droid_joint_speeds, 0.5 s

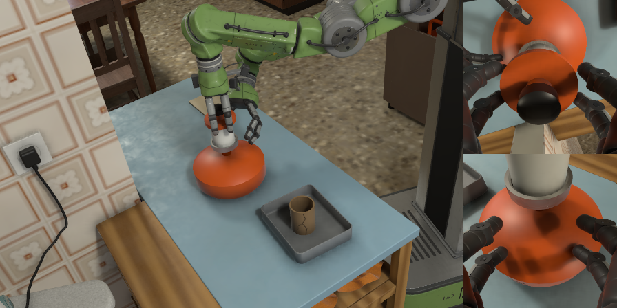R joints -5 1 30 56 70 -67 40, 620 17 98, 46 71 -54, 84 -55 -1, 75, tips 19 -45 146, 18 45 147, -18 45 147, -18 -45 146. L joints -13 47 10 51 129 136 46, 653 70 201, 0 0 -100, 10 100 0, 76, tips 19 46 147, 18 -46 147, -18 -46 147, -18 46 147. Torso joints 810. Base. Camera 762 1087 900, -9 -78 -62, -96 23 -14

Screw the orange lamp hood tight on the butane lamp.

[0.00, 0.00, 0.00, 0.00, 0.00, 0.00, 0.00, 0.41, 0.000, 0.000, 0.000, 0.000, 0.000, 0.000, 0.000, 0.000, 0.000, 0.000, 0.000, 0.000, 0.00, 0.09, -0.19, 0.12, -0.03, 0.05, 2.05, 0.39, 0.000, 0.000, 0.000, 0.000, 0.000, 0.000, 0.000, 0.000, 0.000, 0.000, 0.000, 0.000, 0.000, 0.000, 0.000, 0.000]
